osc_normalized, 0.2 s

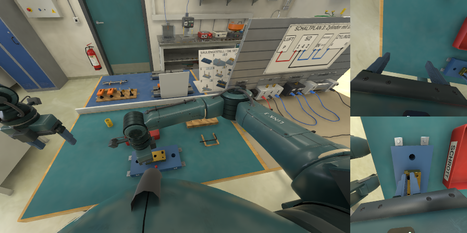R 342 63 62, 0 1 -100, 98 21 1, 9. L 410 370 151, 0 0 -100, 0 -100 0, 95. Base. Head -10 45. Camera 109 -13 519, 70 -12 -71, -17 -99 0

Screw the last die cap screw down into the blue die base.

[0.003, 0.002, 0.000, -0.003, 0.014, -0.653, 1.00, 0.000, 0.000, 0.000, 0.000, 0.000, 0.000, -0.72, 0.000, 0.000, 0.000, 0.000, 0.000]
